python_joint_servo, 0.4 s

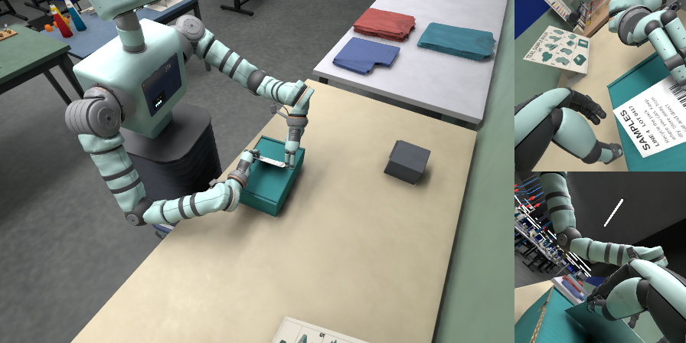R joints 23 23 -12 104 124 -72 -47, 438 -41 903, 10 79 -61, 7 61 79, 0, tips 12 34 104, 18 40 105, 3 41 105. L joints 66 15 -26 77 91 -101 4, 557 -30 922, 0 0 -100, -25 97 0, 40, tips 13 -13 104, 18 -65 105, 4 -66 105. Torso joints 216. Base. Camera 690 -572 1579, -26 56 -79, 93 37 -4
right.servo_j([0.395, 0.400, -0.216, 1.812, 2.167, -1.254, -0.820])
right.gripper.move(0.000)
right.move_thumb(0.012, 0.034, 0.104)
right.move_index(0.018, 0.040, 0.105)
right.move_middle(0.003, 0.041, 0.105)
left.servo_j([1.147, 0.256, -0.460, 1.338, 1.589, -1.770, 0.070])
left.gripper.move(0.040)
left.move_thumb(0.013, -0.013, 0.104)
left.move_index(0.018, -0.065, 0.105)
left.move_middle(0.004, -0.066, 0.105)
torso.move(0.216)
base.move(0.000, 0.000, 0.000)

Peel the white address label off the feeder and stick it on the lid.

right.servo_j([0.350, 0.344, -0.169, 1.718, 2.313, -1.322, -0.967])
right.move_thumb(0.017, 0.065, 0.087)
right.move_index(0.014, 0.019, 0.092)
right.move_middle(0.005, 0.030, 0.098)
left.servo_j([1.060, 0.271, -0.498, 1.477, 1.562, -1.766, 0.137])
